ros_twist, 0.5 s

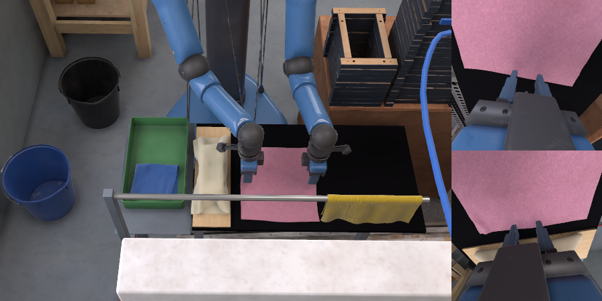R 514 67 43, 0 0 -100, 100 0 0, 38. L 516 278 42, 0 -1 -100, -100 1 0, 39. Base. Camera 1361 -18 1542, -53 1 -85, 0 100 1

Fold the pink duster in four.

right_twist: {linear: {x: 0.010, y: -0.003, z: -0.044}, angular: {x: 0.00, y: 0.00, z: 0.00}}
right_gripper: {position: 0.038}
left_twist: {linear: {x: 0.011, y: -0.002, z: -0.043}, angular: {x: 0.00, y: 0.00, z: 0.00}}
left_gripper: {position: 0.039}
cmd_vel: {linear: {x: 0.000, y: 0.000}, angular: {z: 0.000}}
